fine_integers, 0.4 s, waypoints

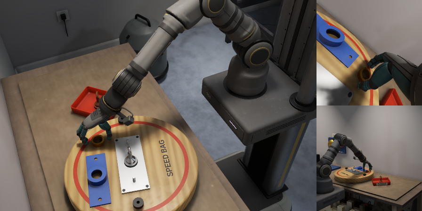R 604 25 947, 0 0 -100, 97 -24 0, 55, tips 12 6 105, 17 73 105, 4 73 105. Base. Camera 706 725 1752, -28 -65 -70, -91 42 -2
60431,2466,94677,24686,19346,16,5503,1236,574,10479,1750,7349,10512,372,7326,10547,0,0,0

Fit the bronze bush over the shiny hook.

60390,2486,94215,24671,19352,27,5009,1232,807,10480,1750,6903,10512,372,6929,10547,2,9,4
